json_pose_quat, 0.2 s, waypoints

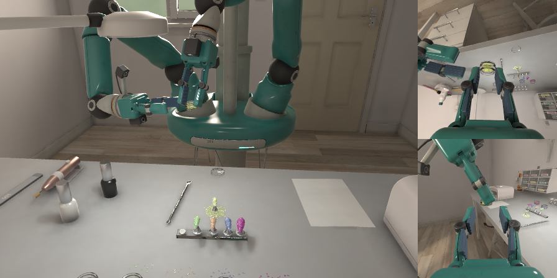R 500 -131 120, 34 93 14, 94 -35 0, 45. L 523 -71 143, 44 -16 -88, 34 94 0, 29. Camera 1162 48 331, -91 -11 -41, -11 99 -2
{"right": {"position": [0.500, -0.131, 0.120], "rotation": [0.432, -0.538, -0.373, -0.620], "gripper": 0.045}, "left": {"position": [0.523, -0.071, 0.143], "rotation": [0.236, 0.165, 0.957, -0.043], "gripper": 0.029}}

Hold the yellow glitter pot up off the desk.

{"right": {"position": [0.503, -0.125, 0.120], "rotation": [0.432, -0.538, -0.374, -0.620]}, "left": {"gripper": 0.019}}
